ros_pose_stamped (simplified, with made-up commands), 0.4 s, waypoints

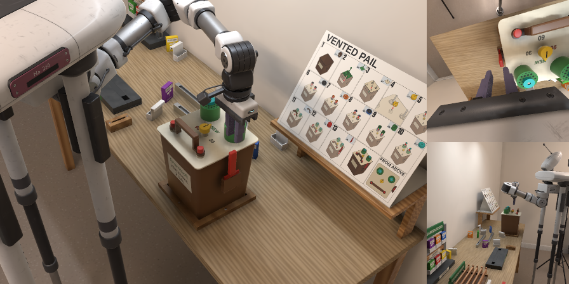R 379 -382 328, 0 0 -100, 42 91 0, 24. Base. Camera -476 -797 1117, 66 37 -65, 50 -87 1
pose: {position: {x: 0.3790, y: -0.3825, z: 0.3276}, orientation: {x: 0.216, y: 0.976, z: 0.001, w: 0.001}}
gripper: {position: 0.0237}
base: {forward: 0.0000, left: 0.0000, turn_left: 0.000}

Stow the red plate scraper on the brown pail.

pose: {position: {x: 0.3370, y: -0.4119, z: 0.3792}, orientation: {x: 0.216, y: 0.976, z: 0.002, w: 0.002}}
gripper: {position: 0.0821}
base: {forward: 0.0001, left: 0.0002, turn_left: 0.000}
